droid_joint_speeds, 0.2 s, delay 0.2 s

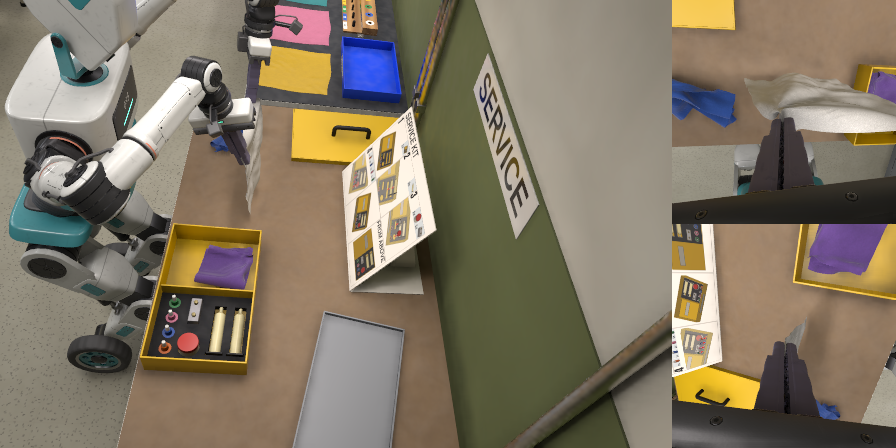R joints 137 42 -102 106 -63 85 -25, 435 -145 259, 29 14 -95, -96 6 -28, 2. L joints 133 16 -106 71 -41 98 64, 439 47 284, -9 -15 -98, 17 -98 13, 2. Torso joints 239. Base. Camera 505 -1041 1131, 12 63 -77, 99 -3 13

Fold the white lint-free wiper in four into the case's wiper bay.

[-0.12, -0.17, -0.01, -0.30, -0.07, -0.02, -0.14, 1.00, -0.19, -0.12, -0.02, -0.37, -0.12, 0.15, -0.43, 1.00, 0.000, 0.000, 0.000, 0.00]
